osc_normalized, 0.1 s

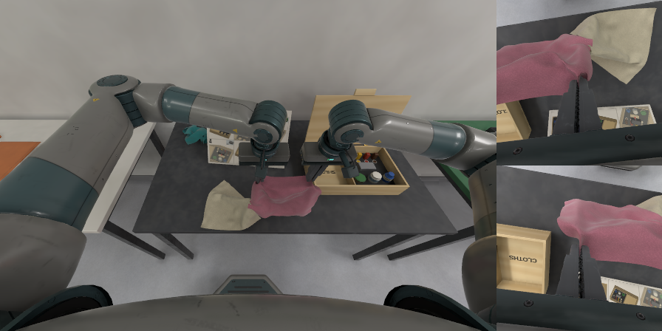R 464 -211 281, 14 0 -99, 0 100 0, 3. L 463 -41 280, 14 0 -99, 0 100 0, 2. Base. Head 0 52. Camera 131 -2 772, 61 0 -79, 0 -100 0

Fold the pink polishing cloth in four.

[0.032, 0.002, -0.039, 0.001, 0.015, 0.001, 0.91, 0.035, -0.001, -0.039, -0.001, 0.018, -0.005, 1.00, 0.000, 0.000, 0.000, 0.000, 0.000]
